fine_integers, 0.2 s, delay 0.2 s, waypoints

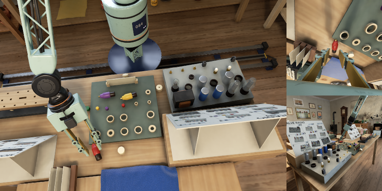R 631 -719 74, 46 -13 -88, 28 96 0, 43. Base. Camera 963 -644 880, -39 27 -88, 68 73 -8
63096,-71927,7393,3678,26140,-960,4347,0,0,0

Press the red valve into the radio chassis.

63107,-71910,6790,3662,26152,-974,4346,-23,-25,-5
